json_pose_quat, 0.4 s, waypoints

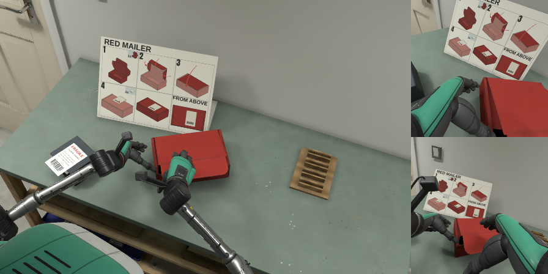R 554 50 172, 25 43 -87, 96 -3 27, 96, tips 15 -12 123, 21 106 124, 4 106 125, -13 107 122, -28 102 104. L 631 165 84, 40 -61 -68, -69 -69 22, 96, tips 15 12 123, 22 -106 124, 4 -106 126, -12 -107 122, -28 -104 102. Base. Camera -111 -311 1280, 59 22 -78, 38 -93 3
{"right": {"position": [0.554, 0.050, 0.172], "rotation": [0.060, -0.672, -0.694, -0.251], "gripper": 0.096, "thumb": [0.015, -0.012, 0.123], "index": [0.021, 0.106, 0.124], "middle": [0.004, 0.106, 0.125], "ring": [-0.013, 0.107, 0.122], "little": [-0.028, 0.102, 0.104]}, "left": {"position": [0.631, 0.165, 0.084], "rotation": [0.242, 0.862, -0.312, 0.317], "gripper": 0.096, "thumb": [0.015, 0.012, 0.123], "index": [0.022, -0.106, 0.124], "middle": [0.004, -0.106, 0.126], "ring": [-0.012, -0.107, 0.122], "little": [-0.028, -0.104, 0.102]}, "base": [0.000, 0.000, 0.000]}

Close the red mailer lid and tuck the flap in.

{"right": {"thumb": [0.016, -0.012, 0.123], "little": [-0.028, 0.104, 0.102]}, "left": {"position": [0.639, 0.166, 0.080], "rotation": [0.239, 0.867, -0.325, 0.292], "index": [0.021, -0.105, 0.125], "middle": [0.004, -0.107, 0.126], "little": [-0.028, -0.104, 0.103]}, "base": [0.000, 0.000, -0.001]}
